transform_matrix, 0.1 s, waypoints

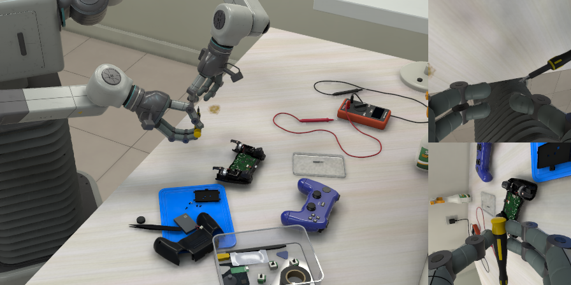R 492 424 876, 34 80 -50, -15 -48 -86, 10, tips 0 -13 144, 12 14 146, -12 14 146. L 367 476 869, -9 -33 -94, 58 -78 22, 19, tips 0 19 130, 12 -17 131, -12 -17 130. Camera 1587 58 1738, -74 28 -62, 35 94 1
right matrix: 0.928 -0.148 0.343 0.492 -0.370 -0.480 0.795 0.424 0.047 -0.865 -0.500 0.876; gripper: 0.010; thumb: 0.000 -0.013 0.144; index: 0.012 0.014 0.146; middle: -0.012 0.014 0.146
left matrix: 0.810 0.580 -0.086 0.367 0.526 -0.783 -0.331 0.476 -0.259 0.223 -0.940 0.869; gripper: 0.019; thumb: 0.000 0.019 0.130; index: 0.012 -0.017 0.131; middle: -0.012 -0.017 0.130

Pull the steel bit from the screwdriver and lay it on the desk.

right matrix: 0.928 -0.148 0.343 0.492 -0.371 -0.480 0.795 0.423 0.047 -0.865 -0.500 0.876; gripper: 0.000; thumb: 0.000 0.015 0.128; index: 0.012 -0.010 0.134; middle: -0.012 -0.010 0.134
left matrix: 0.817 0.571 -0.082 0.372 0.517 -0.788 -0.336 0.472 -0.257 0.232 -0.938 0.865; gripper: 0.020; index: 0.012 -0.018 0.131
